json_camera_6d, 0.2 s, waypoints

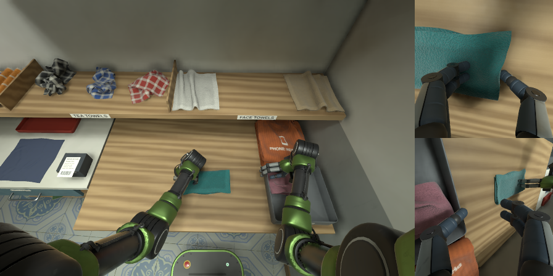R 287 174 901, -63 45 63, -78 -37 -51, 59, tips 0 -39 146, 12 37 146, -12 37 146. L -103 229 1001, 9 58 81, -100 5 8, 52, tips 0 36 145, 12 -33 147, -12 -33 146. Base. Head 0 54. Camera 968, 0 -58 -81
{"right": {"position": [0.287, 0.174, 0.901], "rotation": [-0.006, 0.812, -0.583, -0.777, -0.371, -0.509], "gripper": 0.059, "thumb": [0.000, -0.039, 0.146], "index": [0.012, 0.037, 0.146], "middle": [-0.012, 0.037, 0.146]}, "left": {"position": [-0.103, 0.229, 1.001], "rotation": [-0.003, 0.817, -0.577, -0.996, 0.050, 0.076], "gripper": 0.052, "thumb": [0.000, 0.036, 0.145], "index": [0.012, -0.033, 0.147], "middle": [-0.012, -0.033, 0.146]}, "base": [0.000, 0.000, 0.000], "head": [-0.001, 0.951]}

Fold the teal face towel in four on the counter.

{"right": {"position": [0.287, 0.174, 0.902], "rotation": [-0.006, 0.812, -0.584, -0.777, -0.372, -0.509], "gripper": 0.059, "thumb": [0.000, -0.038, 0.145], "index": [0.012, 0.037, 0.146], "middle": [-0.012, 0.037, 0.146]}, "left": {"position": [-0.098, 0.230, 1.004], "rotation": [-0.003, 0.816, -0.578, -0.993, 0.065, 0.096], "gripper": 0.043, "thumb": [0.000, 0.032, 0.146], "index": [0.012, -0.028, 0.147], "middle": [-0.012, -0.028, 0.147]}, "base": [0.000, 0.000, 0.000], "head": [0.000, 0.951]}
